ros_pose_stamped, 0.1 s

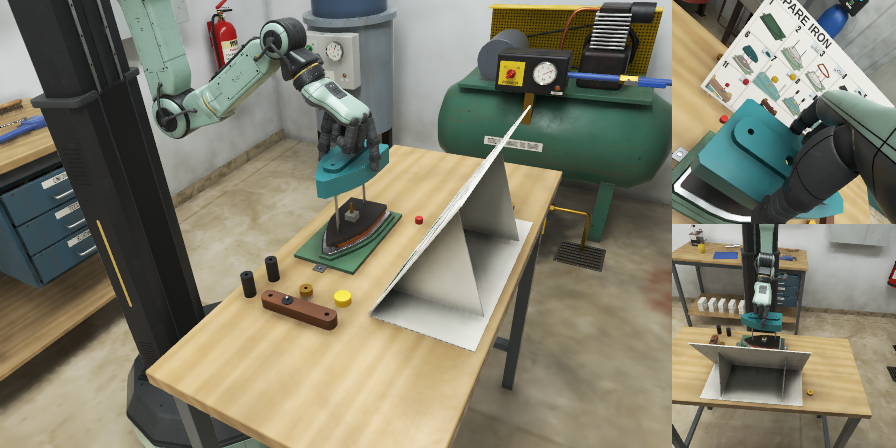R 508 -104 1005, -2 -6 -100, 95 -31 0, 69, tips 21 -4 150, 19 115 150, 8 54 76, -14 52 67. Base. Camera 693 -1002 1433, -20 82 -54, 98 20 -7
pose: {position: {x: 0.5076, y: -0.1036, z: 1.0048}, orientation: {x: 0.808, y: 0.588, z: -0.027, w: 0.020}}
gripper: {position: 0.0691}
thumb: {thumb_x: 0.0206, thumb_y: -0.0037, thumb_z: 0.1497}
index: {index_x: 0.0194, index_y: 0.1150, index_z: 0.1504}
middle: {middle_x: 0.0083, middle_y: 0.0541, middle_z: 0.0759}
ring: {ring_x: -0.0138, ring_y: 0.0521, ring_z: 0.0669}
base: {forward: 0.0000, left: 0.0000, turn_left: 0.000}

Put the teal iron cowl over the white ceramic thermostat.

pose: {position: {x: 0.5078, y: -0.1040, z: 0.9829}, orientation: {x: 0.808, y: 0.588, z: -0.026, w: 0.021}}
gripper: {position: 0.0539}
thumb: {thumb_x: 0.0224, thumb_y: 0.0393, thumb_z: 0.1497}
index: {index_x: 0.0222, index_y: 0.0701, index_z: 0.1495}
middle: {middle_x: 0.0083, middle_y: 0.0539, middle_z: 0.0761}
ring: {ring_x: -0.0138, ring_y: 0.0522, ring_z: 0.0669}
